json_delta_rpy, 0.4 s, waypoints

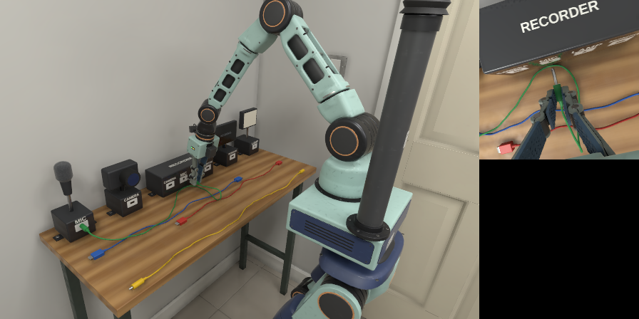R 549 43 67, 24 0 -97, 0 -100 0, 12. Base. Camera -203 752 622, 56 -72 -42, -77 -63 4

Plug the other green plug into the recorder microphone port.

{"arm": {"position": {"x": 5.2, "y": 0.9, "z": -8.0}, "rotation": {"roll": 0.4, "pitch": -0.2, "yaw": 0.0}, "grip": 0.00}}
